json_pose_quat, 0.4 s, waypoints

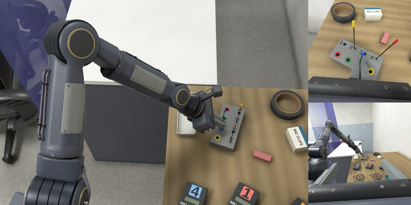R 467 -100 1131, -17 98 -7, 98 17 2, 110. L 381 583 856, 63 18 -76, 27 -96 0, 1. Camera 359 50 1780, -18 51 -84, 97 25 -5
{"right": {"position": [0.467, -0.100, 1.131], "rotation": [0.517, -0.466, -0.564, -0.444], "gripper": 0.110}, "left": {"position": [0.381, 0.583, 0.856], "rotation": [0.048, -0.929, -0.128, -0.345], "gripper": 0.001}}

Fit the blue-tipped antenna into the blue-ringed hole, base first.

{"right": {"rotation": [0.517, -0.465, -0.564, -0.445]}, "left": {"position": [0.380, 0.583, 0.855], "rotation": [0.047, -0.929, -0.128, -0.344], "gripper": 0.028}}
